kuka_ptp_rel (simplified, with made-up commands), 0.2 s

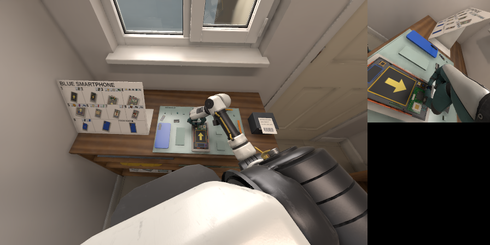R joints 5 24 102 54 -83 -53, 414 -262 34, -1 -1 -100, 50 87 -1, 3, tips 17 33 106, 18 58 108, 6 44 68, -10 41 61, -22 40 55. Torso joints 380. Base. Camera 64 -32 708, 49 -21 -85, -39 -92 1

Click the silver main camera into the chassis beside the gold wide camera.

GRIP(1.8)
SET_thumb({thumb_x 0.0, thumb_y -2.4, thumb_z 0.7})
SET_index({index_x -0.1, index_y 2.9, index_z 1.3})
SET_ring({ring_x 0.2, ring_y -0.2, ring_z 0.0})
